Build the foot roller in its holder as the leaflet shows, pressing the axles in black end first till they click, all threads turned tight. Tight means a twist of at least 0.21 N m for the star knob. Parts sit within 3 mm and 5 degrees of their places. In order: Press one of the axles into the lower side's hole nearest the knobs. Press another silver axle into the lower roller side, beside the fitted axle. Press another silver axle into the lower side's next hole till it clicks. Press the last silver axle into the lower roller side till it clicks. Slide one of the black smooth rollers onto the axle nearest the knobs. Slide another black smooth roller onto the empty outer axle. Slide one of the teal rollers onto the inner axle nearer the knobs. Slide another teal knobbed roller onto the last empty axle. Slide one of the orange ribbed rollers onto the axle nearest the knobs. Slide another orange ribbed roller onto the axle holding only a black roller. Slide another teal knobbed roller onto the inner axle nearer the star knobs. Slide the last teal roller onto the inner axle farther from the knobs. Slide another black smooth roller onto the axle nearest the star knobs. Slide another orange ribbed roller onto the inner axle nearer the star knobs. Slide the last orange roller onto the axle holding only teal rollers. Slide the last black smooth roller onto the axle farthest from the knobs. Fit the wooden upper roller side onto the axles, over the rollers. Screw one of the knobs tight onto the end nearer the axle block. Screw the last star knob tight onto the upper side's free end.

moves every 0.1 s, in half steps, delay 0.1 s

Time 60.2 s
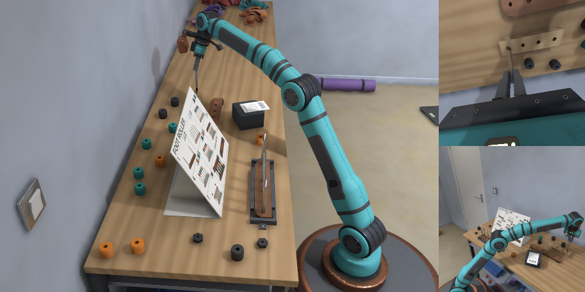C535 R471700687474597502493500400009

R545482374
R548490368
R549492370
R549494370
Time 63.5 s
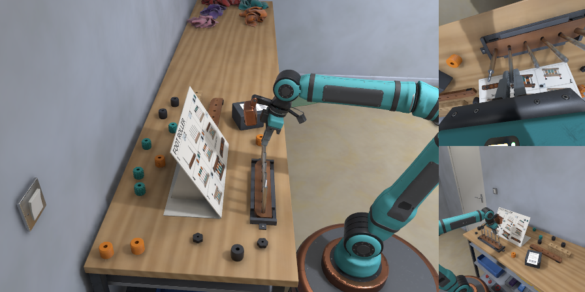C535 R538704542474597502493500400009

hold
R502498500
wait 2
R502510500
R502518502
R502524500
R502524500
R502524500
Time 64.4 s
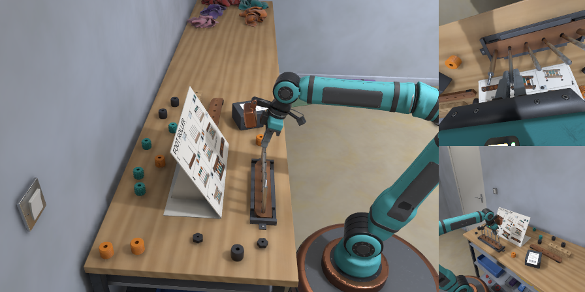C535 R538707543474597502493500400009

R502524500
R502524500
R502522500
R502522500
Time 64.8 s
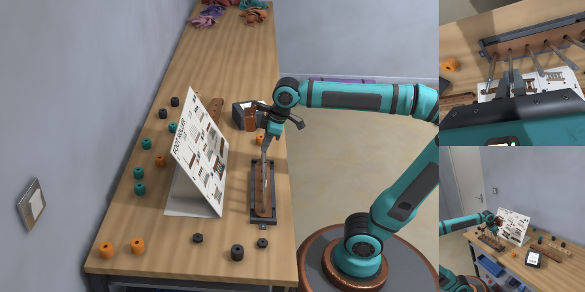C535 R538710543474597502493500400009

hold
hold
hold
R500504500
R500494500
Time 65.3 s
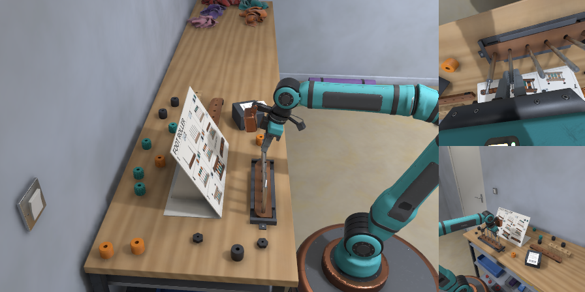C535 R538711543473596502493500400009

R502492500
R502490500
hold
hold
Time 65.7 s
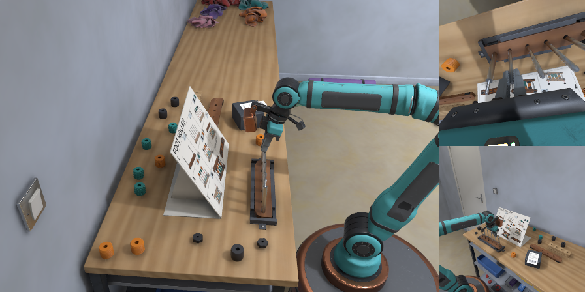C535 R538711543474597502493500400009

hold
R502498500
R502504500500500500517
hold
hold
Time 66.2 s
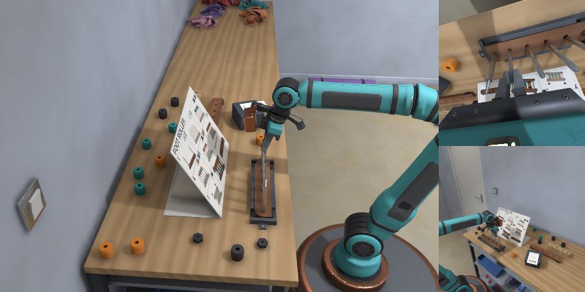C535 R538711543474597502493500400010

hold
R502494498
R502464498
R502428496
